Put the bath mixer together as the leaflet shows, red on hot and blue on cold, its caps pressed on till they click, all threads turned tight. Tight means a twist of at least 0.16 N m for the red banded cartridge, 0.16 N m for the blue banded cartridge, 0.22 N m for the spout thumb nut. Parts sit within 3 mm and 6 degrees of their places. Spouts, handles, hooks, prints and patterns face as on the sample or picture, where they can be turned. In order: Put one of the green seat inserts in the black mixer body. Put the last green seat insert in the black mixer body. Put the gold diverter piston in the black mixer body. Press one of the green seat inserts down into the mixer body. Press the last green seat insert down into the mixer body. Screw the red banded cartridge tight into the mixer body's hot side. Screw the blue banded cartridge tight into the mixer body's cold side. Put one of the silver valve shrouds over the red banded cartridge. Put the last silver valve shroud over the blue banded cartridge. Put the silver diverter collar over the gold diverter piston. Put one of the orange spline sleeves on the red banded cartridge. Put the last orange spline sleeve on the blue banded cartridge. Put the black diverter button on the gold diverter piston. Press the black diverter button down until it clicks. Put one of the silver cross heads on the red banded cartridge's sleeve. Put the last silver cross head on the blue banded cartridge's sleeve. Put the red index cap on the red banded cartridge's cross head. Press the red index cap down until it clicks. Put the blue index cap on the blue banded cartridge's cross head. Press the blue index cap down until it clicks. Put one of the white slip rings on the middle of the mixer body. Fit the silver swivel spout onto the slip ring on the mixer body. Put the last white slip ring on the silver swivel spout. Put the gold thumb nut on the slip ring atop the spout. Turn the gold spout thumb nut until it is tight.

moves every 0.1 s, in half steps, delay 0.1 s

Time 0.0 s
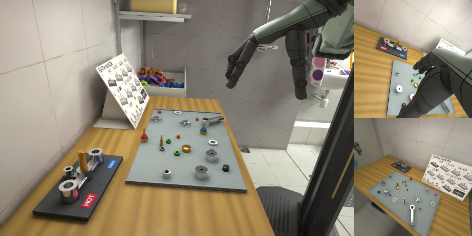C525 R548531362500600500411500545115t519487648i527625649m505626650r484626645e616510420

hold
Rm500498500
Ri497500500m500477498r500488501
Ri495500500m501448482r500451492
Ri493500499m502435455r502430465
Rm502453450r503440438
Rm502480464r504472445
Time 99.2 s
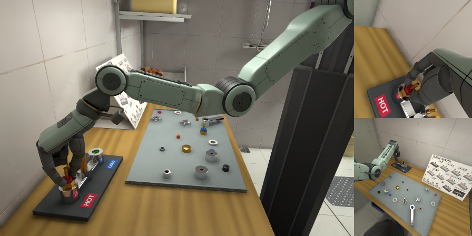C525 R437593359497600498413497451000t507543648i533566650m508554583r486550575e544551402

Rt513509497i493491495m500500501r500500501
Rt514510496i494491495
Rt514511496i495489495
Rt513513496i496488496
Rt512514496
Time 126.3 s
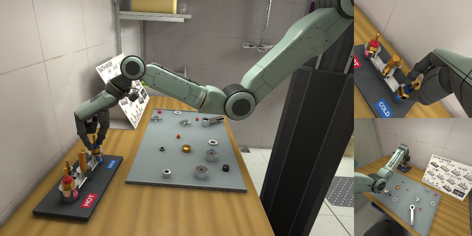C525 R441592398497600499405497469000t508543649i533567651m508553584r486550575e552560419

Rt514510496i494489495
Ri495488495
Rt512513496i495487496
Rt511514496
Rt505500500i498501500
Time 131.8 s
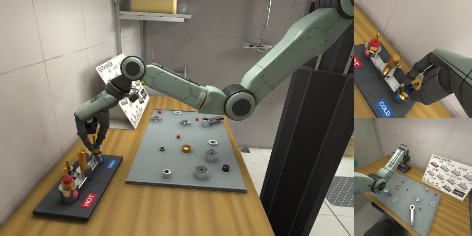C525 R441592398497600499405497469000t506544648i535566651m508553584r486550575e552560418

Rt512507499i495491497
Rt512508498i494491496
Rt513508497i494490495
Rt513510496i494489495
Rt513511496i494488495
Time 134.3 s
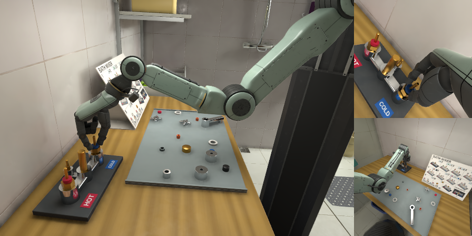C525 R441592398497600499405497469001t510541649i530570651m508553584r486550575e552560419

Rt512513496
Ri499486496
Rt504499500i499501500
Rt502495500i499504500
Rt501495500
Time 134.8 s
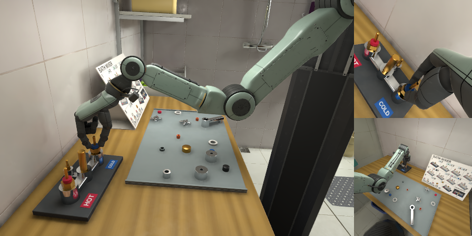C525 R441592398497600499405497469006t519538649i522573651m508553584r486550575e552560419

Rt495497500i504502500
Rt488502500i510498500
Rt484507500i514494500
Rt487509500i512492500
Rt496509499i505492499
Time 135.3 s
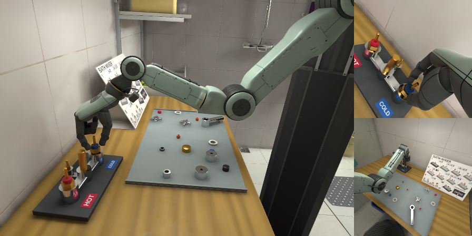C525 R441592398497600499405497469009t509535649i531574651m508553584r486550575e552560418

Rt505511499i497489498
Rt511513498i493486496
Rt512508500i494490497
Rt511507499
Rt512507498i495491496
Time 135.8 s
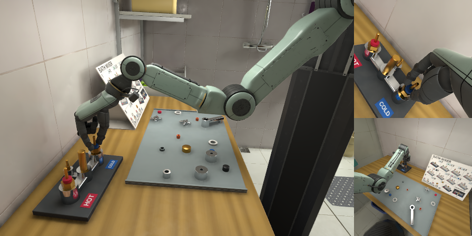C525 R441592398497600499405497469000t506544648i534566651m508553584r486550575e552560418

Rt512508498i494491496
Rt513509497i494490495
Rt513510496i494489495
Rt513511496i494488495
Rt513513496
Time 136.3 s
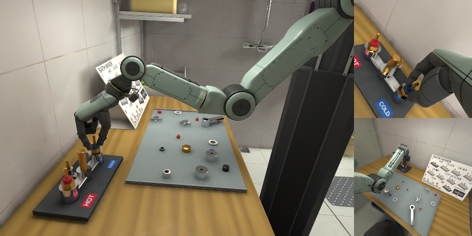C525 R441592398497600499405497469003t512540648i528571651m508553584r486550575e552560419

hold
Rt504500500i498500500
Rt503497500i499503500
Rt502495500i499504500
Rt498496499i502503499
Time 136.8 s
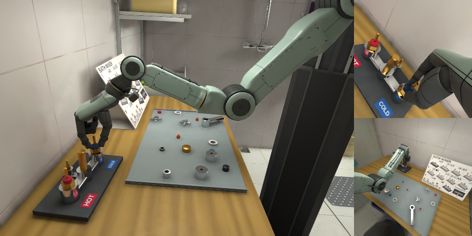C525 R441592398497600499405497469009t519536649i521574651m508553584r486550575e552560419

Rt491500500i508500500
Rt485505500i513496500
Rt485508500i514493500
Rt492509499i508492499
Rt502510499i500490498
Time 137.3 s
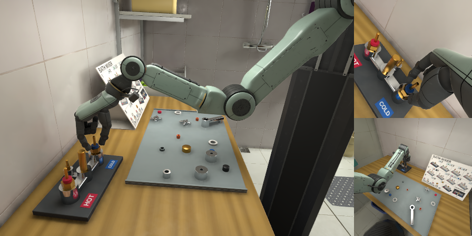C525 R441592398497600499405497469007t507537649i534573651m508553584r486550575e552560419

Rt509512499i494487497
Rt511512499i493487497
Rt511507499i494491497
Rt511507499
Rt512507498i494491496
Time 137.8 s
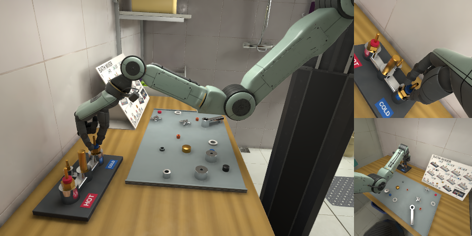C525 R441592398497600499405497469000t507544648i534566651m508553584r486550575e552560418

Rt512509498
Rt513510496i494490495
Rt513511496i494489495
Rt513512496
Rt512513496i497487496
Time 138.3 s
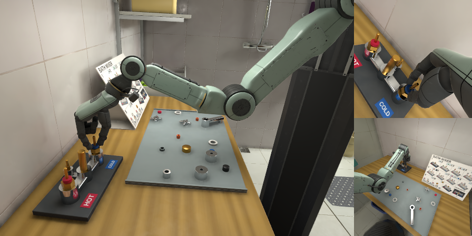C525 R441592398497600499405497469004t513539648i526572651m508553584r486550575e552560419

hold
Rt503498500i498502500
Rt501495500i499504500
Rt499495500
Rt493498500i505502500
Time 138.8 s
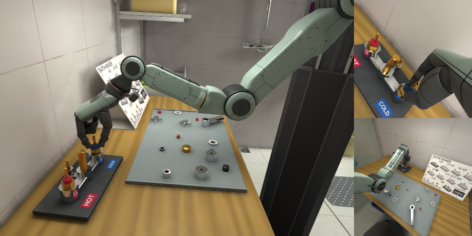C525 R441592398497600499405497469009t521536649i521575651m508553584r486550575e552560419

Rt487503500i512498500
Rt484507500i515494500
Rt489509499i511492499
Rt498510499i503491499
Rt507512499i496488498
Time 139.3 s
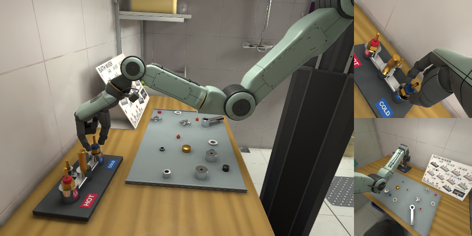C525 R441592398497600499405497469004t504539649i536571651m508553584r486550575e552560419

Rt511513498i493486496
Rt511507500i494490497
Rt511507499
Rt512507498i495491496
Rt513508497i494491495
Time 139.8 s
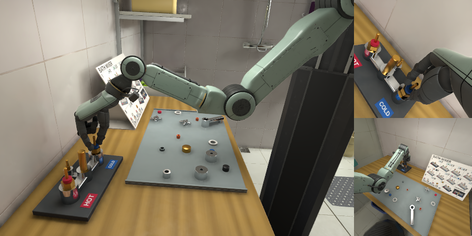C525 R441592398497600499405497469000t507544649i534567651m508553584r486550575e552560418

Rt513509497i493490495
Rt513510496i493489495
Rt513512496i494488495
Rt511513496
Rt509514496i499486496
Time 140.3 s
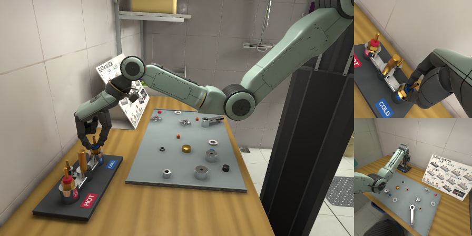C525 R441592398497600499405497469005t515539648i524572651m508553584r486550575e552560419

Rt503499500i499501500
Rt502496500i499503500
Rt501495500i500504500
Rt496497500i503502500
Rt489500500i509499500
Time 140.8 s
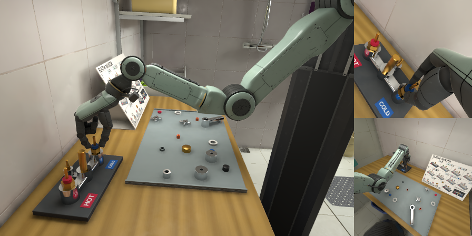C525 R441592398497600499405497469011t521535649i521576651m508553584r486550575e552560419

Rt485505500i514495500
Rt486508500i513492500
Rt494510499i507492499
Rt503511499i498489498
Rt510513498i493487496
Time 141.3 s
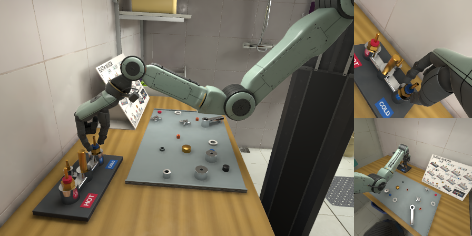C525 R441592398497600499405497469002t504540649i537569651m508553584r486550575e552560419

Rt512508499
Ri495491497
Rt512507499i495491497
Rt512508498i494491496
Rt513508497i494490495
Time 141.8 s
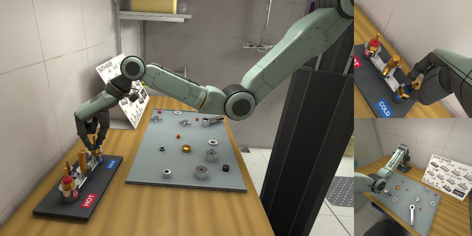C525 R441592398497600499405497469000t507543648i533568651m508553584r486550575e552560418

Rt514509497i494489495
Rt513511496i495488495
Rt511513496i495487496
Rt510514496
Rt504499500i497500500
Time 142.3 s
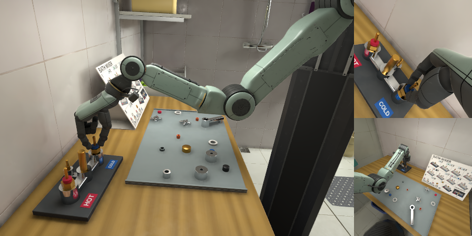C525 R441592398497600499405497469006t517538649i524572651m508553584r486550575e552560419

Rt503497499i499502499
Rt502495499i500504499
Rt499497499i501503499
Rt492499500i507501500
Rt485504500i512497500
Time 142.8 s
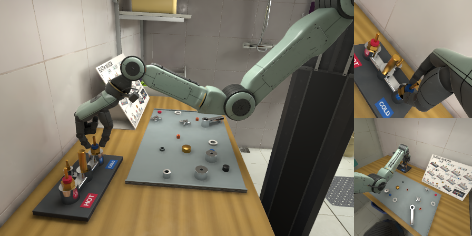C525 R441592398497600499405497469012t521534648i521576650m508553584r486550575e552560419

Rt484508500i514493500
Rt490509500i509492500
Rt500510500i502490499
Rt508512499i495487497
Rt511512498i493486496
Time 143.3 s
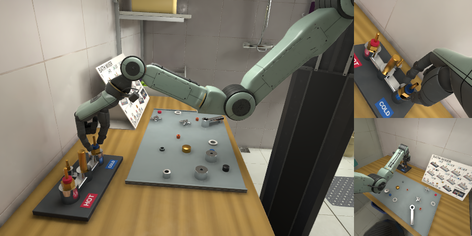C525 R441592398497600499405497469000t504543648i536568651m508553584r486550575e552560418

Rt511507499i494491497
Rt512507499
Rt512507499i494491496
Rt513508498i494491496
Rt513509497i494490495
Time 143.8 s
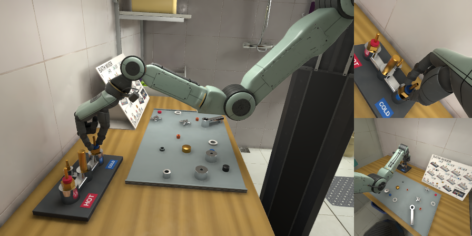C525 R441592398497600499405497469000t508543648i532568651m508553584r486550575e552560419

Rt513510496i494489495
Rt512512496i495487495
Rt511513496
Ri499486496
Rt504512496i500488496
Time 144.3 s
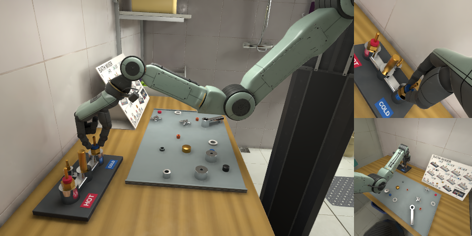C525 R441592398497600499405497469006t517538649i523572651m508553584r486550575e552560419

Rt503503498i500496498
Rt502495500i500504500
Rt502495500
Rt501496500i499503500
Rt499498500i500502500
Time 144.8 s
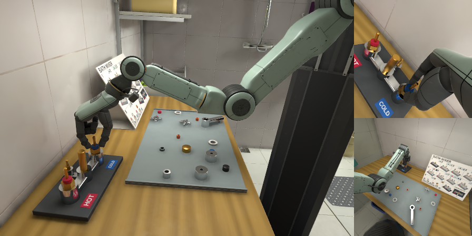C525 R441592398497600499405497469011t521534648i521576651m508553584r486550575e552560419

hold
Rt501500500i500499500
Rt500501500i500500499m500500502r500500501
Rt499501500i499501499m499500503r500499504
R500500500r500498505
Rm500500502
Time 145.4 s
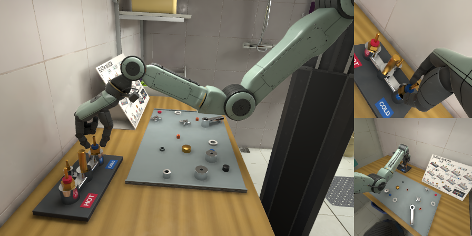C525 R441592398497600499405497469013t520533648i521577650m508553587r486549577e552560418

R500504500i500501500m500500502
R500506500
Rm500499501
Rm500499501
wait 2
Rt500502500i500498500
Rt500504500i500496500
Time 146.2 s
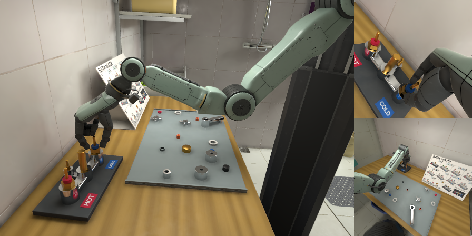C525 R441593398497600499405497469013t519533648i521578650m508552590r486548580e552561419

Ri500496500
Rt500499500i501495500
Rt500501500i500499500
Rt501505499i501495499m500500499r500501499
Rt501507499i501494498m500500496r500500497
Rt500507499i501493498r500500496
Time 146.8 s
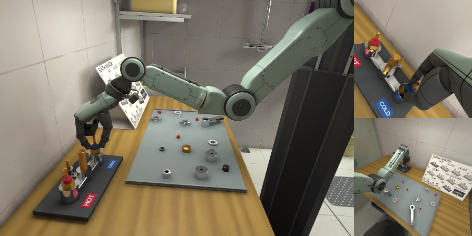C525 R441593398497600499405497469009t520536649i521575650m508553589r486548579e552561419

Rm500500496
Rm500500497r500501497
Rm500500497r500501497
hold
hold
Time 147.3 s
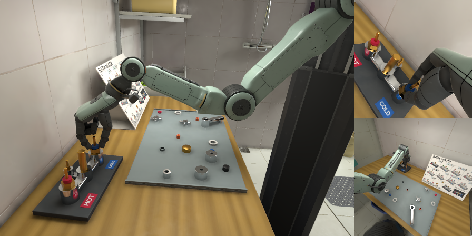C525 R441593398497600499405497469008t520536649i521574650m508553583r486549574e552561419

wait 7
Rt501510497i501490497m500500501r500500501
Rt500498500i500502500m500500503r500500502
Rt499495500i501505500m500500504r500500503
Rt494496500i505504500m500500504r500500504
Rt488500500i511500500
Rt485506500i514494500m500501502r500500503
Rt487508500i512492500m500501502
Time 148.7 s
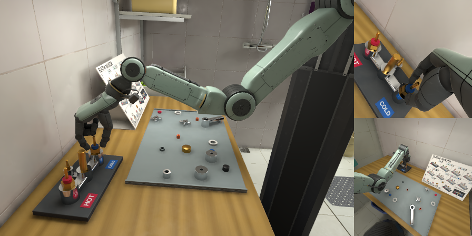C525 R441593398497600499405497469013t514533649i527578650m508553587r486549578e552561419

Rt496510500i504491499r500500502
Rt505512500i497489498m500500502
Rt511513499i493487497
Rt512507499i494491497r500500501
Rt512506499m500500501
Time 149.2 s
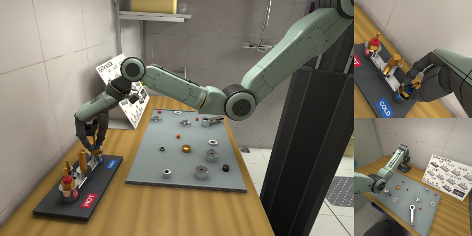C525 R441593398497600499405497469000t505545649i535566650m508553590r486549580e552561419

Ri495492497
Rt511506498i495492496
Rt512508498i494492496
Rt513509497i494491495r500500501
Rt513510497i494490496
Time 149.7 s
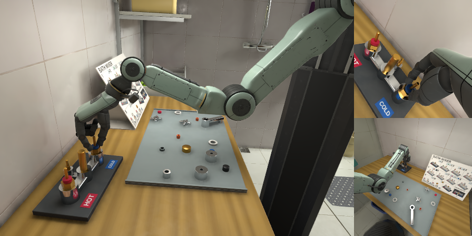C525 R441593398497600499405497469001t510541649i531570650m508553591r486549581e552561419

Rt512511496i495489496
Rt511512496
Rt505498500i497501500
Rt503496500i499504500m500501501
Rt501494500i499506500
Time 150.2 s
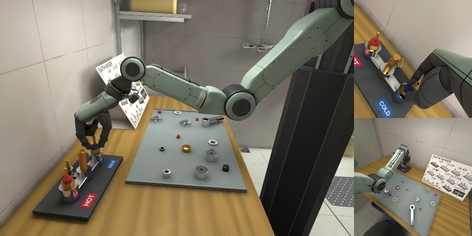C525 R441593398497600499405497469006t518538649i522573650m508553591r486549582e552560419

Rt498496500i503504500
Rt491500500i509500500
Rt486505500i514495500
Rt485508500i513492500
Rt492509500i507492499
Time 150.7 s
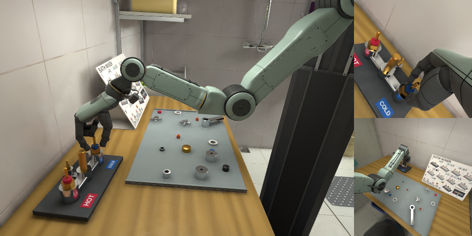C525 R441593398497600499405497469013t511534649i530577650m508554592r486549582e552561419

Rt501511499i499490498
Rt510513499i494487497
Rt511512498i493487496
Rt512506499i495492497
Ri495492496
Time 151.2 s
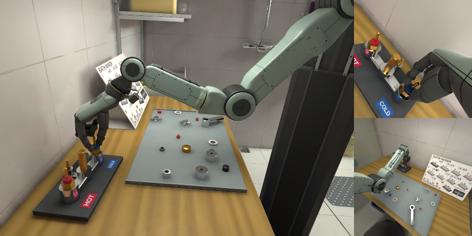C525 R441593398497600499405497469000t506545649i535566650m508554592r486549582e552561419

Rt512506499i495492496
Rt512507498i494492496
Rt513508497i493492496
Rt513509497i493491496
Rt513511497
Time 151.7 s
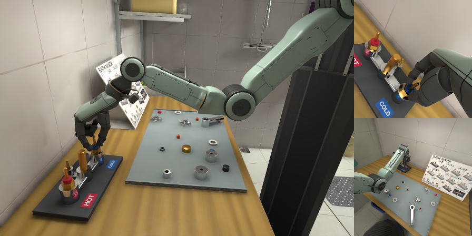C525 R441593398497600499405497469003t510541649i529570650m508554592r486549582e552561419

Rt512512497i497488496
Ri498488496
Rt504497500i497503500
Rt502494500i499505500
Rt499494500i501505500
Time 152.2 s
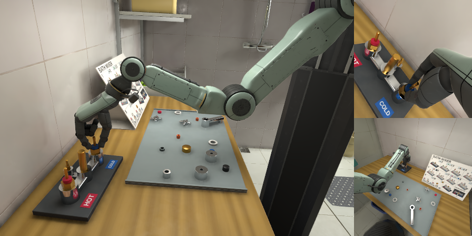C525 R441593398497600499405497469007t518538649i522573650m508554592r486549582e552560419

Rt494497500i507502500
Rt487503500i512498500
Rt485508500i514493500
Rt489509500i510492500
Rt498510500i502491499
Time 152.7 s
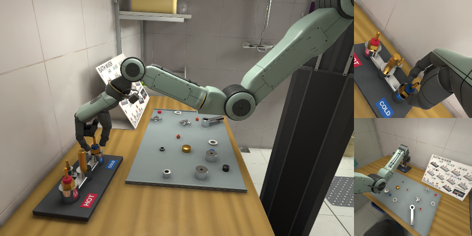C525 R441593398497600499405497469010t507535649i533575650m508554592r486549582e552561419

Rt507512499i496488497
Rt511513498i493486496
Rt512507499i495491497
Ri495492497
Rt511506499i494492497
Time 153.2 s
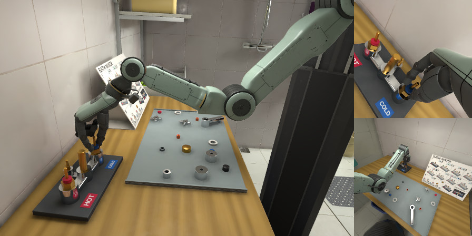C525 R441593398497600499405497469000t506545649i535566650m508554592r486549582e552561419

Rt512507498i494492496
Rt513508497i494492495
Rt513509497i494491496
Rt513510497i494490496
Rt513512496i495489496
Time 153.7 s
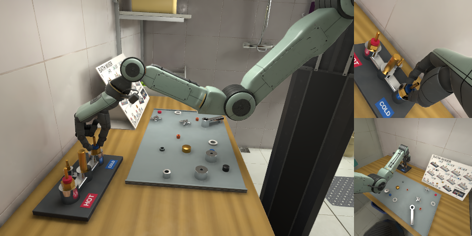C525 R441593398497600499405497469004t511540649i528571650m508554592r486549582e552561419

hold
Rt504498500i497502500
Rt502495500i499505500
Rt501495500i500505500
Rt497496500i504503500
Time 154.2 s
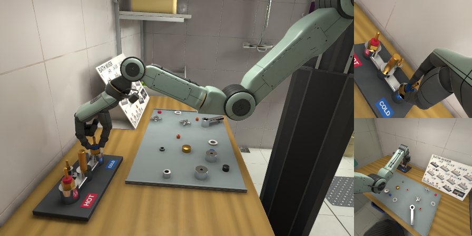C525 R441593398497600499405497469010t518536649i521575650m508554592r486549582e552560419

Rt490501500i510499500
Rt485506500i514495500
Rt486509500i513492500
Rt494509500i506492499
Rt504511499i498489498
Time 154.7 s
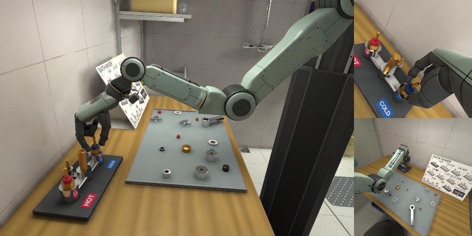C525 R441593398497600499405497469008t504537649i536573650m508554592r486549582e552561419

Rt511513498i493487496
Rt513508499
Ri495492497
Ri495492497
Rt511507499i494492497
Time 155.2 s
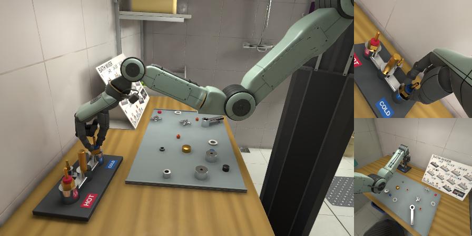C525 R441593398497600499405497469000t507544649i534566650m508554592r486549582e552561419

Rt512508498i494492496
Rt513509497i494491496
Rt513510496i494490495
Rt513511496i495489496
Ri496488496
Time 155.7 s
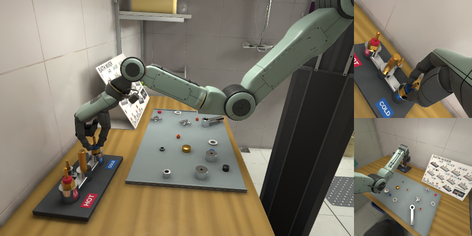C525 R441593398497600499405497469005t513539649i527571650m508554592r486549582e552561419

Rt505499500i497502500
Rt502497500i498504500
Rt502494500i500506500
Rt499496500i502504500
Rt493499500i508501500
